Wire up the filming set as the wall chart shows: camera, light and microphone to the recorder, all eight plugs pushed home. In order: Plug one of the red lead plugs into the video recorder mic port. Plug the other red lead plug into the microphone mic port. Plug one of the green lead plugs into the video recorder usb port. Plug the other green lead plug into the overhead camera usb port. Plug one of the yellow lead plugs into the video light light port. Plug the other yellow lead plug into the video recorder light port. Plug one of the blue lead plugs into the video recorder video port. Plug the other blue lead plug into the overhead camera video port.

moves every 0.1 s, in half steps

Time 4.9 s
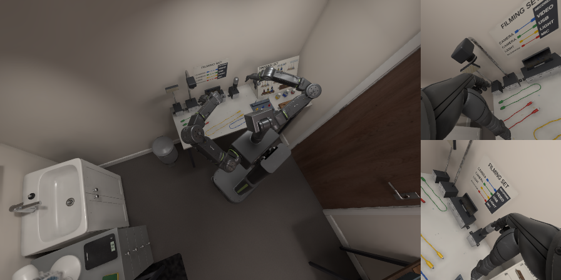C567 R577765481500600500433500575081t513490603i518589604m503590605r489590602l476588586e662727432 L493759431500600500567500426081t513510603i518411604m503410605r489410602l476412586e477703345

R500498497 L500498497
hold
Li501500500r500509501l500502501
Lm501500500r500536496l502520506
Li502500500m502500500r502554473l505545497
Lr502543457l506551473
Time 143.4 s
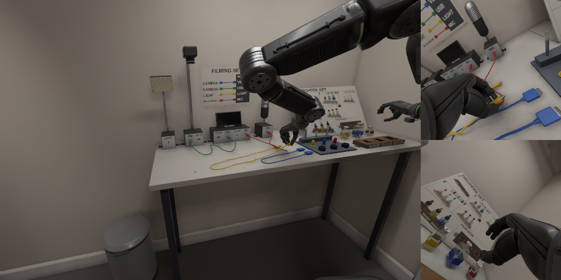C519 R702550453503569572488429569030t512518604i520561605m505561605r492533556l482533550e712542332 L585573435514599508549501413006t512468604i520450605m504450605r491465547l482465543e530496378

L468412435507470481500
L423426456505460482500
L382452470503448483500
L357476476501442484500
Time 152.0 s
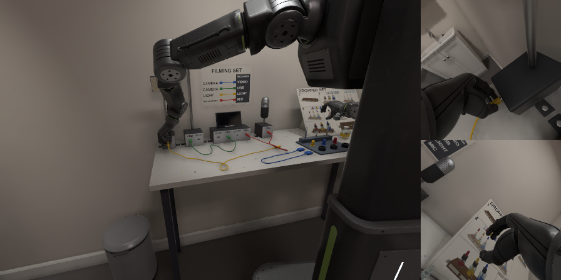C519 R645550472503569572488429569030t512518604i520561605m505561605r492533556l482533550e655542351 L442576457514598516596483521006t511468604i520451605m504449605r491464547l482465543e469488391

L503498502
hold
hold
L502498504t505477489i498511496m501512494
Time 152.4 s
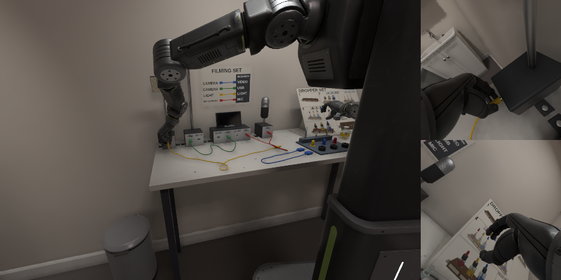C519 R645550472503569572488429569030t512518604i520561605m505561605r492533556l482533550e655542351 L443575457514598516596483521006t511468604i520450605m504449605r491464547l482465543e469488391

L501500506500498500500t505476489
L502500508m500513494
Lt505477489i497511495
L503500511501498498500
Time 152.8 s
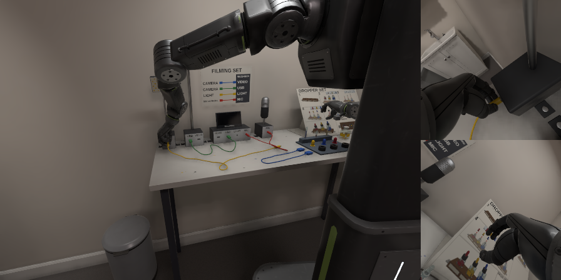C519 R645550472503569572488429569030t512518604i520561605m505561605r492533556l482533550e655542351 L442576457514598516596483522005t510468604i519451605m505449606r491464547l482465543e469489392

L503500511
L501500513503498499500t507477489m499514493
L501498513502498501500
hold
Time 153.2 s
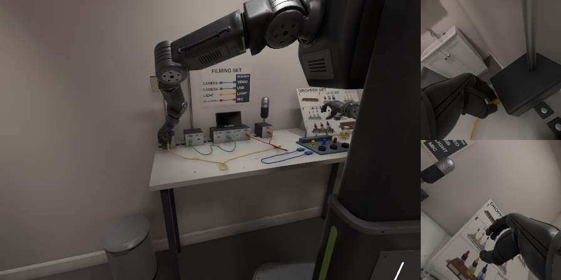C519 R645550472503569572488429569030t512518604i520561605m505561605r492533556l482533550e655542351 L442576457514598516596483523005t509468604i519451605m505449606r491464547l482465543e469489392

hold
Lt510477489i499510496
L504500509
hold
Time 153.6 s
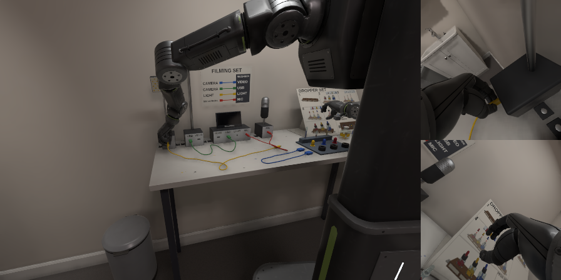C519 R645550472503569572488429569030t512518604i520561605m505561605r492533556l482533550e655542351 L442576458513598516596483524005t509468604i519451605m505449606r491464547l482465543e469489393

hold
L503500511501498498500t511476488m499515492
L503500514
L503500514500496500500
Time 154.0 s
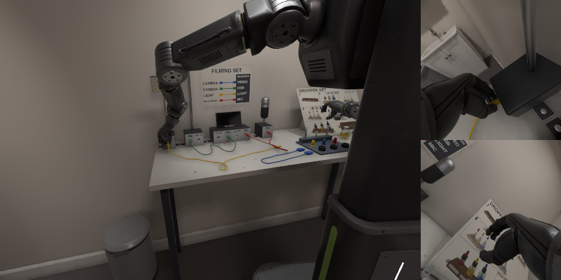C519 R645550472503569572488429569030t512518604i520561605m505561605r492533556l482533550e655542351 L442576458514598516595483525005t509468604i519451605m504449605r491464547l482465543e469490393

L502500515502496501500
hold
Lt512475487
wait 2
L504500505t507487495i500505498m501508496
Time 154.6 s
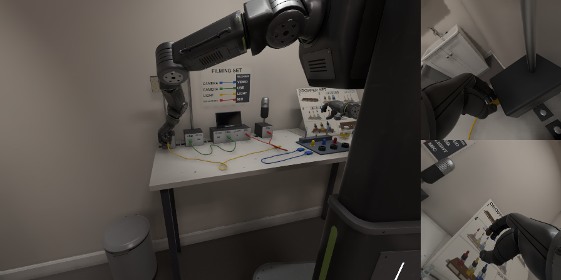C519 R645550472503569572488428569030t512518604i520561605m505561605r492533556l482533550e655542351 L442576458513598516595483526005t509468603i519451604m504449605r491464547l482465543e470490393

L506500499501500498500t500500501i500501500m500501500
L506500499t500501500i500499500m500499500
L506500499t500501500i500498500m499498500
Lt501501500i500498500m500498500
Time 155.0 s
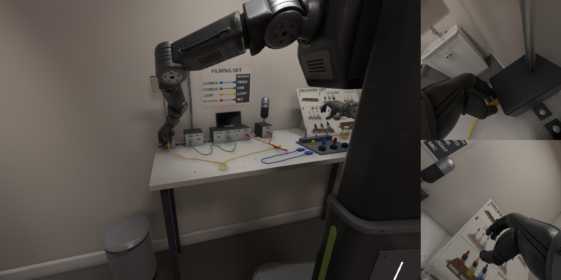C519 R645550472504569572488429569030t512518604i520561605m505561605r492533556l482533550e655542351 L442576458513598517595482526009t508470604i519449605m504447606r491464547l482465543e469489393

L505498496t501502500i500498500m500498500
L505498489496496500500t502507500i500494500m500495499r500501503l500500501
L506500483492492497500t503507500i500493500m501495499l500502505
L507500478489488495500i501496500m501498499r500502506l500501503
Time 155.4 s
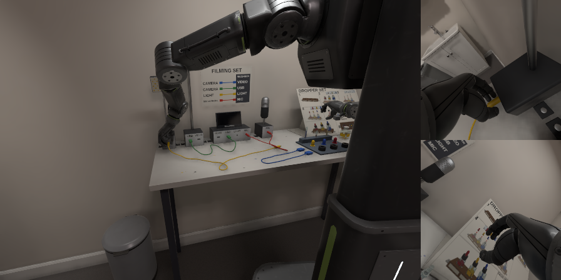C519 R645550472503569572488429569030t512518604i520561605m505561605r492533556l482533550e655542351 L443576457514598516595482527017t510474604i519444605m504443605r491465548l482465544e469489393

L506500475487486494500i501500500m501501500r500500504
L506502475487486494500t501501500i501502500r500500502l500500501
L506502475487486494500r500500502
L505500482490490496500
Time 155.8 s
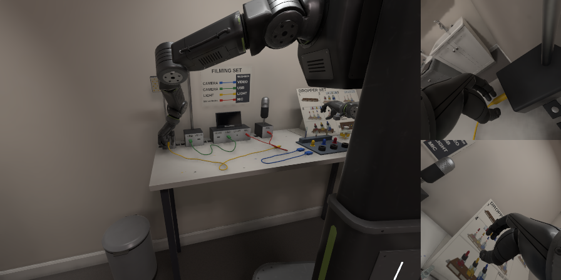C519 R645550472503569572488429569030t512518604i520561605m505561605r492533556l482533550e655542351 L444577453516598510591482537022t512477604i520443605m505443605r491466553l481467547e470490393

L505498489494494498500r500500502l501500501
L503498495l501500501
Lr500500501l500500501
Ll500500501
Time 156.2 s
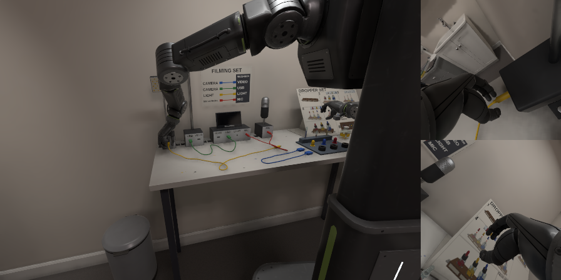C519 R645550472503569572488429569030t512518604i520561605m505561605r492533556l482533550e655542351 L444577452517598507590482540021t512477604i520443605m505443605r492466555l482467548e470490393

Ll500500501
L500498496t501496500i500504500m500504500l501500502
L500496493499500502500
L499496490i500504500m500504500
Lt500497500i500504500m500504500
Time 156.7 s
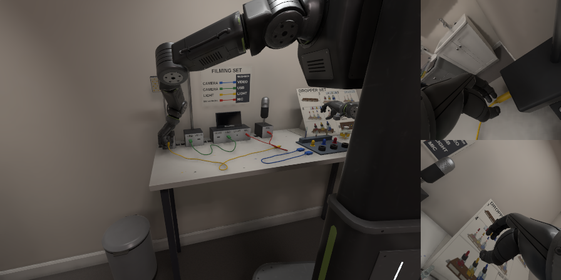C519 R645550472503569572488429569030t512518604i520561605m505561605r492533556l482533550e655542351 L444577451516598507590482540014t513474604i520447605m505447605r492466555l482467550e470490393

Lt500497500i500504500m500504500
Li500504500m500504500
Lt500497500i500504500m500504500
Lt500497500i500504500m500505500
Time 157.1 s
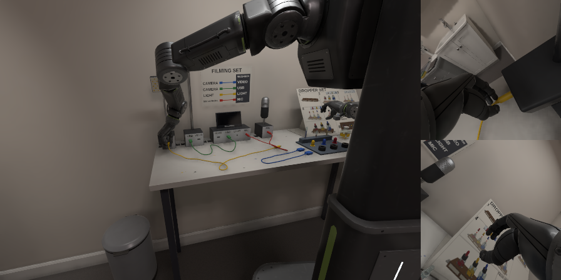C519 R645550472503569572488429569030t512518604i520561605m505561605r492533556l482533550e655542351 L444576451516598507590483540006t513471604i520452605m505452605r492466555l482467550e469490393

Lt500497500i500504500m500505500
L502498501t500497500i500505500m500505500
L500496504t500501500i499505500m500505500
L500496507i499500500m500506500
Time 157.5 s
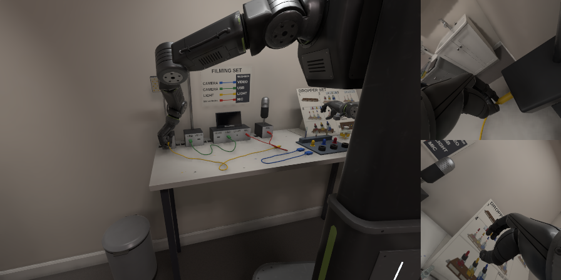C519 R645550472503569572488429569030t512518604i520561605m505561605r492533556l482533550e655542351 L444576451516598507590483540002t512470605i521456606m505456606r492466555l482467550e470490393

L500496507t500498499i499502499m500503499
L500498507t501492498i499505498m500503497l500500499
L500498507t501487497i499506498m500504497r500500498l500500498
L502498508t502485496i499506498m500505497
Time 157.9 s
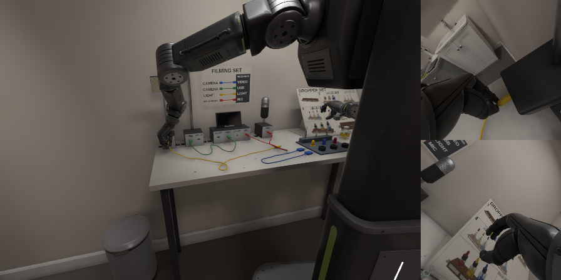C519 R645550472503569572488429569030t512518604i520561605m505561605r492533556l482533550e655542351 L443576452516599507590483540000t511470604i520458605m505460604r492466555l482467549e470490394

L501498510r500500498l500500498
L501498513t502486495i498508497m499505497r500500498l501500498
L500498514r500500498
L499496516t502489497i498507498m499504498r500500498l500500498
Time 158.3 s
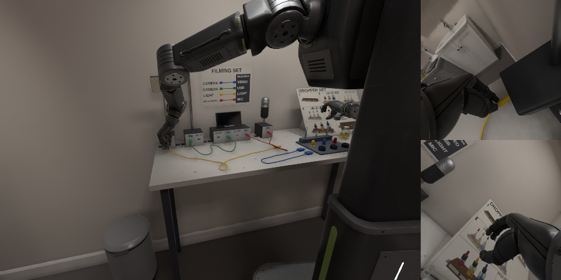C519 R645550472503569572488429569030t512518604i520561605m505561605r492533556l482533550e655542351 L443576453516598507590483540000t511465604i520459605m505460604r492466552l483467547e470491395

L501500513t502494498i499504498r500500498l500500498
L503498511m500503499
Lr500499499l500499499
Lt504492498m500503498
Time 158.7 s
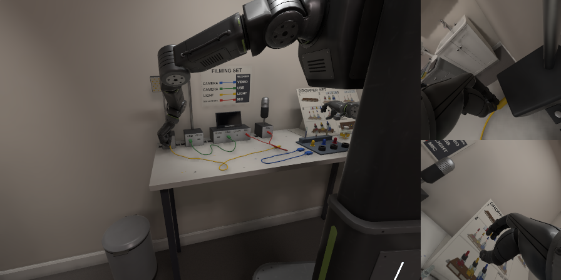C519 R645550472503569572488429569030t512518604i520561605m505561605r492533556l482533550e655542351 L443576453516599506590483540000t510466604i519462604m505459605r492466550l482466545e471491396

L502500508t504491497r500499499
Lt504490496m499504497r500499499l500500499
Lt505488496i499502499m499505497r500499498
Ll500499499
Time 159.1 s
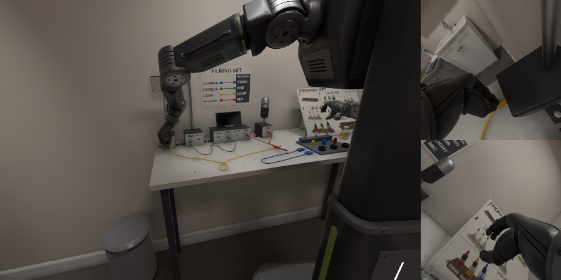C519 R645550472503569572488429569030t512518604i520561605m505561605r492533556l482533550e655542351 L443576454516599506590483540000t509466604i519462604m505459605r492465549l482466544e471491396

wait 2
L501498506
hold
L501496506
L501494506
L500494504
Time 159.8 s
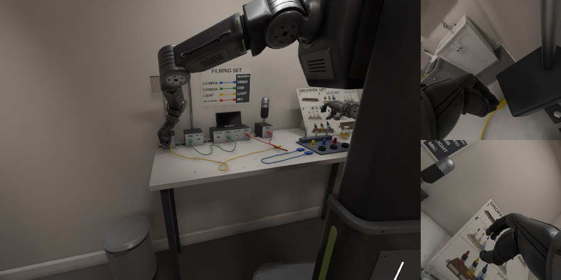C519 R645550472503569572488429569030t512518604i520561605m505561605r492533556l482533550e655542351 L443576454516599506590483540000t509465604i518463604m505459605r492464548l482465544e471491396

L500494504
L500494504t505489496r500499499l500500499
L500494504
L500494504
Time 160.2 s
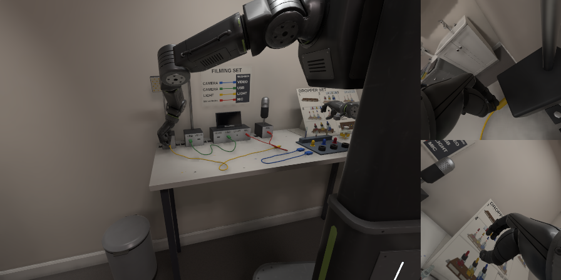C519 R645550472503569572488429569030t512518604i520561605m505561605r492533556l482533550e655542351 L443575454516599506590483540000t508465604i518464603m505458605r492464547l481465543e471491396

hold
hold
hold
L500496504
L498494506
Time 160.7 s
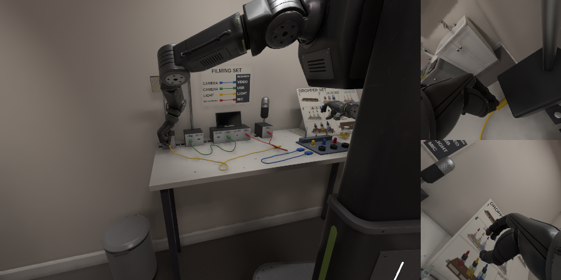C519 R645550472503569572488429569030t512518604i520561605m505561605r492533556l482533550e655542351 L443575454516599506590483540000t508465604i518464603m505458605r492463547l481465543e471491395

hold
L498494506
L498494506
L498494506
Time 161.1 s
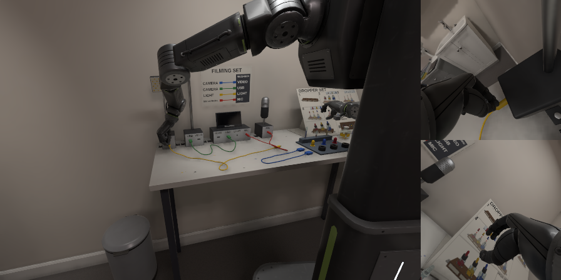C519 R645550472503569572488429569030t512518604i520561605m505561605r492533556l482533550e655542351 L442575454516599506590483540000t507465603i518465603m505458605r492463547l481465543e471491395

L497494505
hold
L500496504
hold
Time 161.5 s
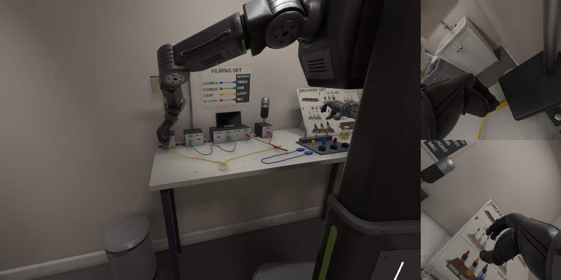C519 R645550472503569572488429569030t512518604i520561605m505561605r492533556l482533550e655542351 L442574454516599506590483540000t507464603i518465603m505457605r492463547l481465543e470490395

hold
hold
L500498507
L499498509
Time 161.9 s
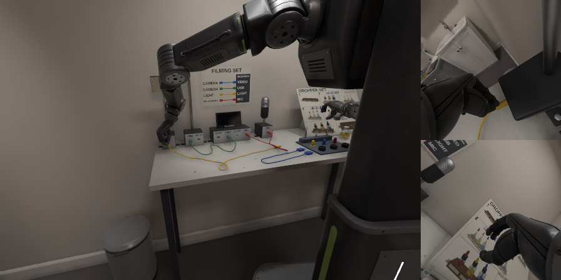C519 R645550472503569572488429569030t512518604i520561605m505561605r492533556l482533550e655542351 L442574454516599506590483540000t507464603i518465603m505457605r492463547l481465543e470490395

hold
L501498510
L500500512
Lt507491497
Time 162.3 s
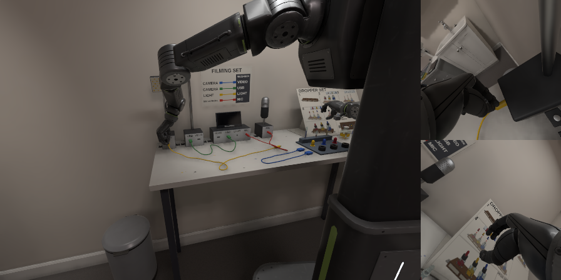C519 R645550472503569572488429569030t512518604i520561605m505561605r492533556l482533550e655542351 L442574454516599506590483540000t506464603i518465603m505457606r492463547l481465543e471491396

Lm500506497
hold
Lm500507497
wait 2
L501498510m499508496
hold
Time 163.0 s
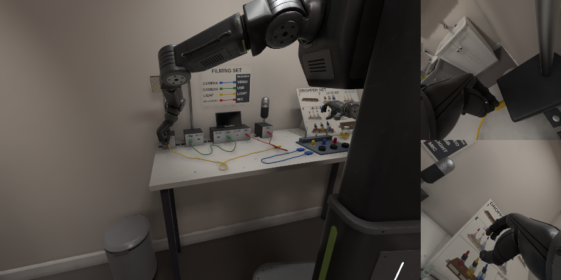C519 R645550472503569572488429569030t512518604i520561605m505561605r492533556l482533550e655542351 L441574455516599506590483540000t505464602i518465603m505456606r492463547l481465543e471491396

L501498513
L500500514
L501500517
hold
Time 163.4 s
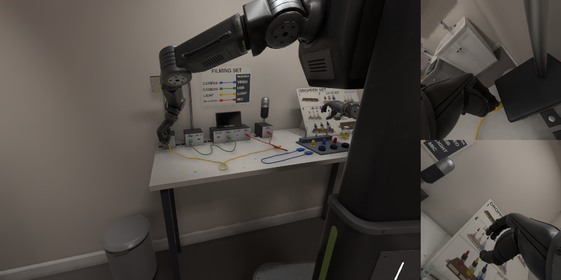C519 R645550472503569572488429569030t512518604i520561605m505561605r492533556l482533550e655542351 L441574457516598507590483539000t508463603i518465603m505456606r492463547l481465543e471492397

L501502510t506494499i501498501m500508497
Lt505496499m500507497r500501501l501501501
Lr500501502l501501502
hold
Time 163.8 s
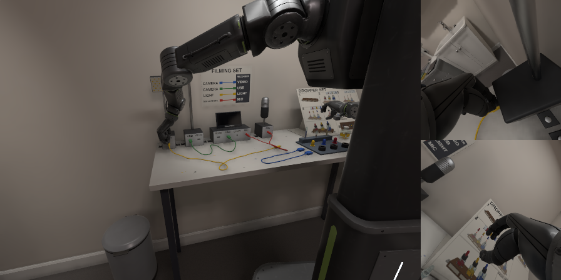C519 R645550472503569572488429569030t512518604i520561605m505561605r492533556l482533550e655542351 L441574458516598507590483540000t509464603i518465603m505456607r492464548l482466544e472492398

hold
L503498495i501498501r500501501l500500501
L504498490t504500500i502494502m500502498r500500502l500500501
L505496482t504508501i502488503m500494499r500502503l501502502
L507496474t503513501i502482502m500488499r500502503l501502503
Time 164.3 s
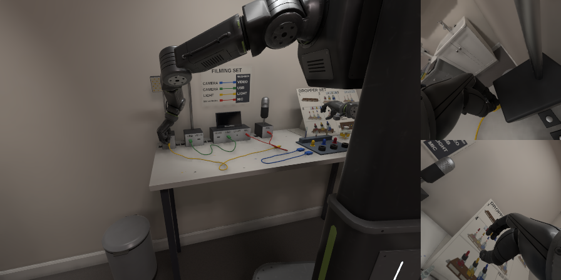C519 R645550472503569572488429569030t512518604i520561605m505561605r492533556l482533550e655542351 L442574457516598507590483540000t510465603i519462604m505455606r492465551l482466546e471491397

L510498469t503513501i501482501r500502503
L515502469i500490499m500493500r500500502
L513506475i500494500l500500501
L510510480r500500501l500500501
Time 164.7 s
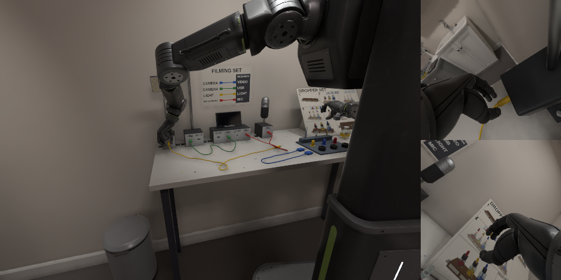C519 R645550472503569572488429569030t512518604i520561605m505561605r492533556l482533550e655542351 L443574452516599507590483540020t513477604i520445605m505444605r492467554l483468548e469489393

L506512487r500500501
L504512493l500500501e501498506
L502508497r500499501
L501506498
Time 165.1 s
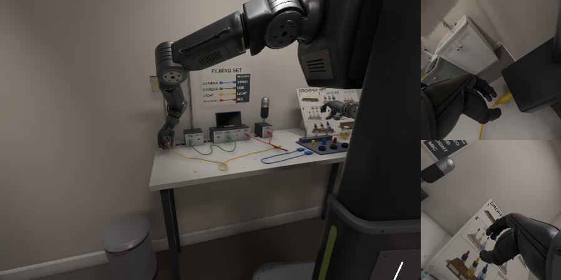C519 R645550472503569572488429569030t512518604i520561605m505561605r492533556l482533550e655542351 L444576451516598507590483540021t513478604i520444606m505444605r492467555l482468549e469489393

Ll500499501
hold
hold
hold
Lt500496501i500507500m500505500
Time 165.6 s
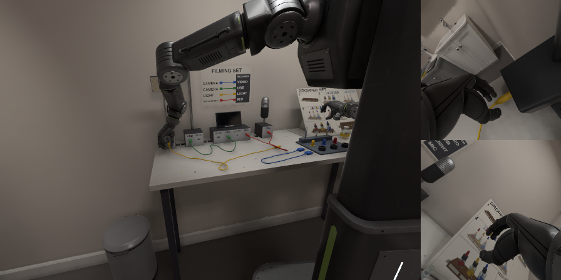C519 R645550472503569572488429569030t512518604i520561605m505561605r492533556l482533550e655542351 L444577451516598507590483540021t513478604i520444606m505444605r492466555l482467550e470489394

L504498498
Lt500495500i500507499m500506500
Lt500494500i500507500m500506500
Lt500494500i500506500m500506500
